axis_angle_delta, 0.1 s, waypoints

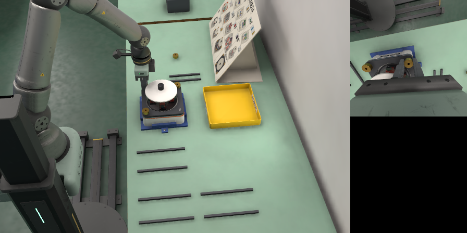R 295 -342 889, 0 0 -100, 100 -8 0, 23. Base. Camera -815 -398 1912, 67 -3 -74, -8 -100 -3

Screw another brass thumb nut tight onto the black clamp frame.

position: 0.0 0.0 -0.3; gripper: 0.0
base: 0.0 0.0 0.0
